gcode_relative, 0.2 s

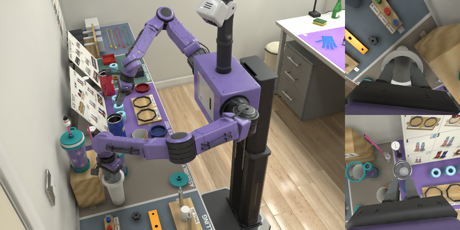R 487 -246 1065, 42 -1 -91, 0 -100 1, 20. L 589 133 944, 0 0 -100, 63 -78 0, 44. Base. Camera 547 1139 2019, -18 -77 -62, -96 27 -6

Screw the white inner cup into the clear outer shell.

T2 G91 G1 X0.3 Y0.4 Z31.6 A0.1 B0.1 C7.1 S56.5
